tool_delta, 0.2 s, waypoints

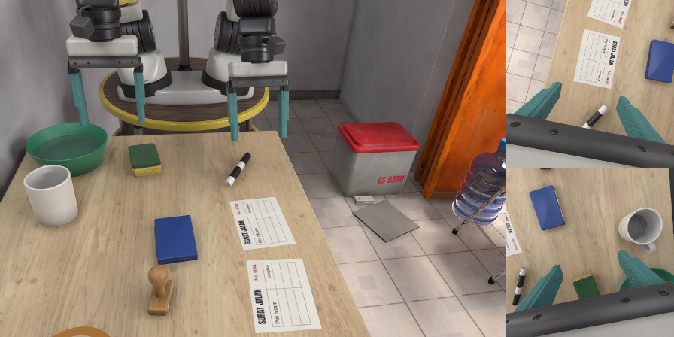R -240 358 674, 2 99 -11, -98 0 -21, 90. L 37 405 724, 8 95 -31, -98 2 -21, 90. Camera 556, 3 56 83, 100 -6 0

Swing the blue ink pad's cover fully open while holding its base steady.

R543479525500497501500 L506534523499512498500
